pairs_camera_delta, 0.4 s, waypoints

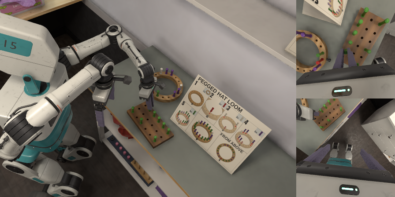R -169 47 1040, -8 61 79, -19 77 -61, 128. L 14 41 1378, 9 66 75, -38 72 -59, 14. Base. Camera 1178, 8 -61 -79

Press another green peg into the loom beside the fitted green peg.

R: position x=+0 y=+0 z=+0 | L: position x=+18 y=-51 z=-39 rotation rx=+0.3 ry=-3.4 rz=-3.9 grip=-14 | base forward=+0 left=+0 turn_left=+0.0
